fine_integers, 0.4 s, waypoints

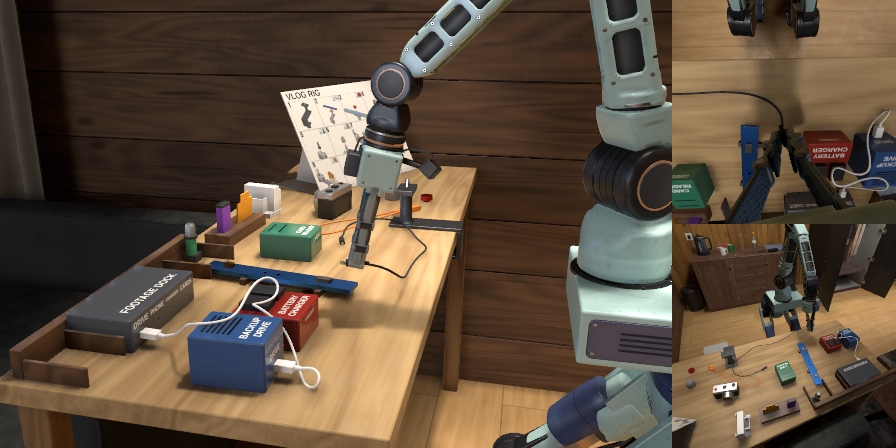R 435 18 110, 21 3 -98, -23 97 -2, 11. Base. Camera 200 1081 506, 24 -92 -30, -97 -25 -1
43536,1830,10993,-3438,29126,91,1079,0,0,0

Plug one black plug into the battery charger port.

44307,8674,6967,71,29234,-120,0,13,5,-1
